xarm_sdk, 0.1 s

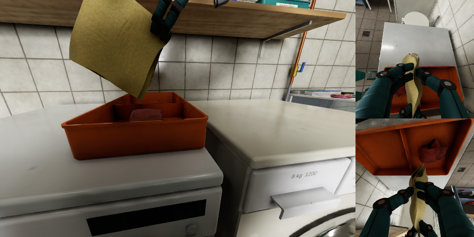R 496 -33 222, 17 57 -80, -99 10 -13, 1, tips 0 -9 143, 12 9 145, -12 10 146. L 493 63 285, 15 56 -81, 99 -9 13, 0, tips 0 8 143, 12 -8 146, -12 -8 146. Base. Head -10 18. Camera 190 -16 118, 94 -16 -31, -17 -99 0
right.set_servo_cartesian([496.2, -32.9, 221.7, -170.6, 35.4, -90.4])
right.set_gripper_position(8)
right.move_thumb(0.0, -8.8, 143.3)
right.move_index(11.5, 8.7, 145.5)
right.move_middle(-11.5, 10.2, 146.3)
left.set_servo_cartesian([492.7, 63.4, 284.9, 171.2, -34.8, 89.8])
left.set_gripper_position(0)
left.move_thumb(0.0, 8.5, 143.3)
left.move_index(11.5, -8.2, 145.9)
left.move_middle(-11.5, -8.0, 145.5)
base.move(0.0, 0.0, 0.0)
head.move(-9.9, 17.9)

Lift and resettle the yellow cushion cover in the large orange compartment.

right.set_servo_cartesian([495.5, -32.5, 223.1, -170.9, 35.8, -90.3])
right.set_gripper_position(1)
right.move_thumb(0.0, 13.8, 129.9)
right.move_index(11.5, -10.0, 135.9)
right.move_middle(-11.5, -10.4, 135.3)
left.set_servo_cartesian([492.1, 63.2, 286.8, 171.7, -35.1, 89.6])
left.move_thumb(0.0, -14.4, 129.7)
left.move_index(11.5, 12.0, 135.7)
left.move_middle(-11.5, 10.7, 135.5)
base.move(-0.1, 0.3, 0.0)
